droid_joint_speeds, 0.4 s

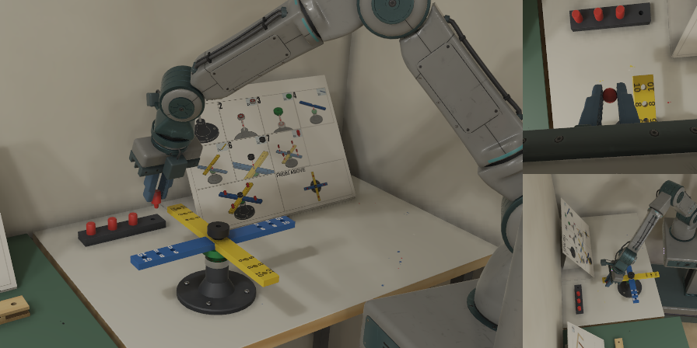R joints -49 35 5 89 -29 40 60, 491 465 152, 40 10 -91, 21 -98 -1, 17. Torso joints 484. Camera -607 749 641, 85 -38 -37, -39 -92 5

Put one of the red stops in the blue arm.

[-0.07, -0.25, 0.13, 0.40, -0.14, -0.32, -0.24, 1.00, 0.000]
